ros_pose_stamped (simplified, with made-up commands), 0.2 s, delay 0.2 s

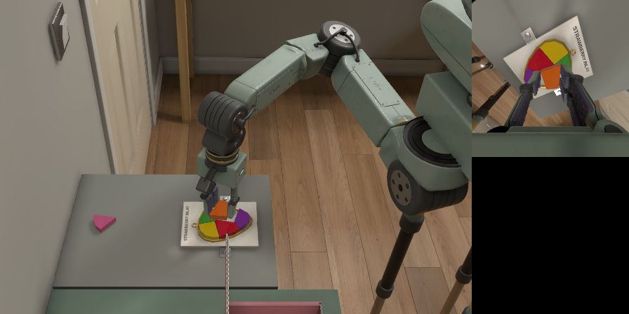R 586 -143 59, 1 0 -100, 77 -64 1, 35. Base. Camera 763 621 942, -19 -70 -69, -97 24 2
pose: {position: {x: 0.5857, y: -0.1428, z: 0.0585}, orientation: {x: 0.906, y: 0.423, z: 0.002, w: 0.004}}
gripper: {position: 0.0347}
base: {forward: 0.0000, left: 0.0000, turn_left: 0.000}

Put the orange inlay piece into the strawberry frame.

pose: {position: {x: 0.5694, y: -0.1444, z: 0.0557}, orientation: {x: 0.921, y: 0.391, z: 0.000, w: 0.001}}
gripper: {position: 0.0290}
